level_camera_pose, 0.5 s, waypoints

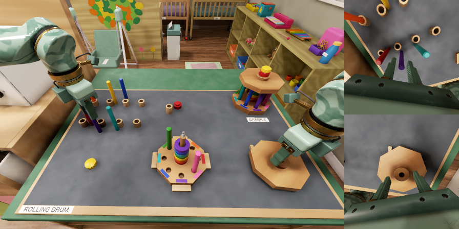R 302 367 196, -1 100 0, 91 0 41, 60. L -255 333 324, 0 100 0, 81 0 -59, 30. Base. Head 0 46. Camera 440, 0 73 69, 100 0 0
R575592299499600500591500541060 L436583331500600500581500441030 B500500500 E500500

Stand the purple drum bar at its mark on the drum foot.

R576592299 L436583331500600500581500441000
